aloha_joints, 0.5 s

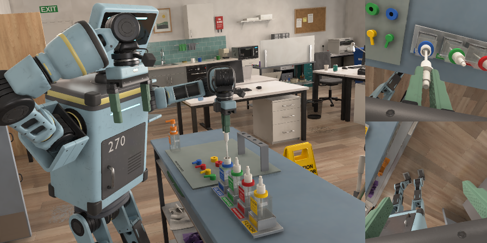R joints 146 50 -96 101 -55 111 -124, 361 -269 1335, 0 0 -100, 0 -100 0, 110. L joints 103 57 -76 116 -81 104 -74, 391 269 1134, -1 -1 -100, 71 -71 0, 11. Torso joints 505. Base. Camera 886 -922 1515, -49 84 -25, 87 48 -9
[1.806, 0.992, -1.330, 2.029, -1.408, 1.809, -1.295, 0.10, 2.545, 0.871, -1.681, 1.760, -0.958, 1.946, -2.159, 1.00, 0.505, 0.000, 0.000, 0.000]

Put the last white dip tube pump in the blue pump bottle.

[1.647, 1.024, -1.414, 2.080, -1.581, 1.651, -1.305, 0.00, 2.548, 0.872, -1.680, 1.761, -0.957, 1.947, -2.158, 1.00, 0.505, 0.000, 0.000, 0.000]
